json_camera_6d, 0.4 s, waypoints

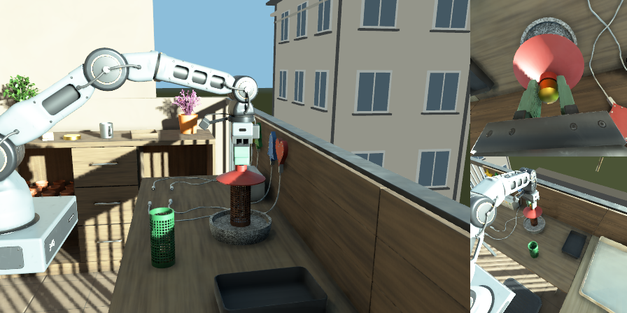R 16 6 1083, -1 98 22, -6 -22 97, 28. Camera 456, 1 -98 -22
{"arm": {"position": [0.016, 0.006, 1.083], "rotation": [-0.998, 0.007, -0.057, -0.057, -0.215, 0.975], "gripper": 0.028}}

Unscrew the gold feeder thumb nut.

{"arm": {"position": [0.016, 0.007, 1.084], "rotation": [-0.999, 0.006, -0.053, -0.053, -0.215, 0.975], "gripper": 0.040}}
